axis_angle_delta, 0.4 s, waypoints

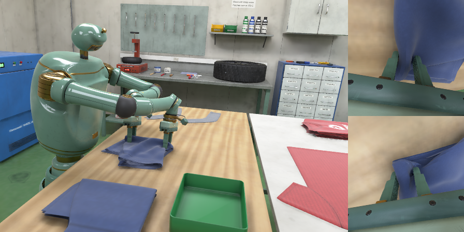R 543 -27 19, -4 -22 -97, -22 -95 22, 30. L 354 1 19, 2 -22 -98, -16 -96 21, 30. Base. Camera 782 -1222 525, -17 95 -28, 98 19 5

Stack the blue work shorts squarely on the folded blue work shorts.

right position: -0.1 -0.5 0.0; rotation: -0.97 0.25 0.00 4.3; gripper: 1.4
left position: -0.1 -0.6 0.0; rotation: -0.99 0.14 0.01 5.2; gripper: 1.3
base: 0.0 0.0 0.0
